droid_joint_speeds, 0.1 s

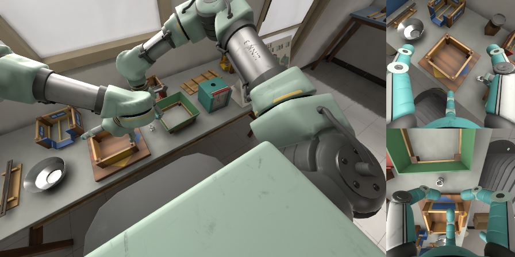R joints 107 16 -125 93 127 -71 -64, 511 -74 156, -1 0 -100, -88 48 1, 42, tips 0 -29 133, 25 15 133, -25 14 133. L joints 111 1 -118 120 -147 120 54, 465 70 233, 56 43 -70, 81 -47 36, 142, tips 0 82 146, 71 -41 147, -71 -41 146. Torso joints 391. Base. Camera 87 -37 633, 47 -28 -84, -51 -86 0

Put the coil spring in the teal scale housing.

[-0.35, -0.20, 0.02, -0.50, -0.13, 0.01, -0.15, 0.70, 0.000, 0.000, 0.000, 0.000, 0.000, 0.000, 0.000, 0.000, 0.000, 0.00, 0.00, 0.00, 0.01, 0.00, 0.00, 0.01, 0.00, 0.000, 0.000, 0.000, 0.000, 0.000, 0.000, 0.000, 0.000, 0.000, 0.000, 0.000, 0.000, 0.00]
